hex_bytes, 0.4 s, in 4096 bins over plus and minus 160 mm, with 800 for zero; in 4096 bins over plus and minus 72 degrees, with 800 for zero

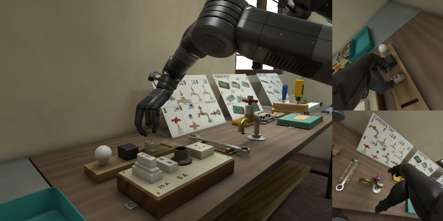R 357 -24 758, 0 100 0, -51 0 86, 96, tips 15 -12 123, 21 106 124, 4 106 125, -13 107 122, -28 104 102. L -57 181 669, -1 100 0, 73 0 69, 27, tips 15 -26 124, 24 -67 126, 6 -68 125, -10 -40 66, -22 -39 60. Camera 276, 0 17 99, 100 1 0

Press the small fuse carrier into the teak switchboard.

7FC8088038008008000008008008008008008008008008008008008008008008008068009407F27FA80DB7E800800800800800800800800800800800800800800800
